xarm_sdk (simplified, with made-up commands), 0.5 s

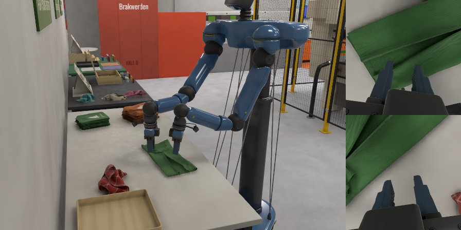R 633 10 97, -2 -3 -100, 61 79 -3, 34. L 528 93 96, 7 -10 -99, -61 -79 4, 33. Base. Camera 1314 1433 800, -47 -82 -31, -87 50 0
right.set_servo_cartesian([632.9, 9.7, 97.4, -178.0, 0.2, 142.1])
right.set_gripper_position(312)
left.set_servo_cartesian([527.9, 92.8, 95.6, 177.9, -6.7, -37.6])
left.set_gripper_position(298)
base.move(0.0, 0.0, 0.0)

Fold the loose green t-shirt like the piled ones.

right.set_servo_cartesian([633.1, 8.5, 96.9, -178.0, 0.1, 142.1])
left.set_servo_cartesian([528.2, 91.7, 95.4, 177.9, -6.6, -37.6])
base.move(24.3, -84.7, 15.4)
